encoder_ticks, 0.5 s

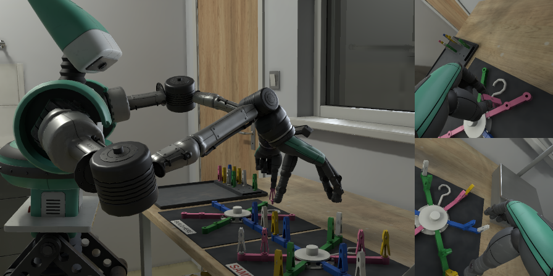R joints 62 65 -46 111 -120 79 -142, 524 -285 186, 0 0 -100, 100 0 0, 96, tips 15 -12 123, 21 106 124, 4 106 125, -13 107 122, -28 104 102. L joints 105 16 -113 71 78 -100 129, 577 152 116, -1 2 -100, -22 -98 -1, 0, tips 15 -38 124, 16 -58 125, 7 -45 63, -10 -42 56, -22 -42 51. Torso joints 300. Base. Camera 187 -1243 441, 14 98 -13, 99 -14 -2
2752,2791,1530,3315,682,2948,435,96,15,-12,123,21,106,124,4,106,125,-13,107,122,-28,104,102,3244,2234,762,2853,2936,914,3511,0,15,-38,124,16,-58,125,7,-45,63,-10,-42,56,-22,-42,51,300,0,0,2048

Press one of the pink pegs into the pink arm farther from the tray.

2752,2792,1530,3315,682,2947,435,96,15,-12,123,21,106,124,4,106,125,-13,107,122,-28,104,102,3221,2232,758,2849,2921,931,3521,0,19,-66,110,21,-30,112,7,-45,63,-11,-42,56,-21,-41,52,300,0,0,2048
